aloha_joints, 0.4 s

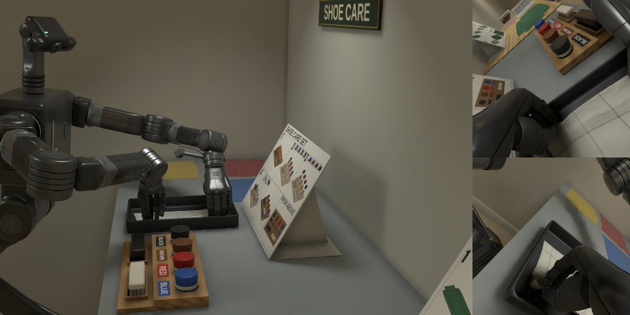R joints 89 58 -95 116 112 -54 -52, 371 -141 28, 0 4 -100, -15 99 4, 0, tips 15 39 124, 21 53 125, 4 53 125, -12 48 122, -27 49 109. L joints 82 4 -77 59 92 -61 -33, 557 -112 30, 0 -1 -100, -15 99 -1, 0, tips 16 -48 120, 20 -60 125, 4 -56 124, -12 -54 122, -28 -55 109. Torso joints 233. Base. Camera 614 -1628 602, 1 97 -25, 100 -1 0
[1.426, 0.069, -1.340, 1.029, 1.597, -1.057, -0.578, 0.00, 0.016, -0.048, 0.120, 0.020, -0.060, 0.125, 0.004, -0.056, 0.124, -0.012, -0.054, 0.122, -0.028, -0.055, 0.109, 1.551, 1.013, -1.657, 2.017, 1.959, -0.949, -0.916, 0.00, 0.015, 0.039, 0.124, 0.021, 0.053, 0.125, 0.004, 0.053, 0.125, -0.012, 0.048, 0.122, -0.027, 0.049, 0.109, 0.233, 0.000, 0.000, 0.000]

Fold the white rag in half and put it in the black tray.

[1.426, 0.068, -1.339, 1.028, 1.597, -1.056, -0.578, 0.00, 0.017, -0.052, 0.117, 0.020, -0.051, 0.121, 0.004, -0.057, 0.123, -0.012, -0.060, 0.122, -0.028, -0.061, 0.109, 1.552, 1.014, -1.656, 2.017, 1.960, -0.952, -0.916, 0.05, 0.015, 0.035, 0.124, 0.021, 0.058, 0.125, 0.004, 0.059, 0.126, -0.013, 0.055, 0.122, -0.027, 0.055, 0.109, 0.233, 0.000, 0.000, 0.000]
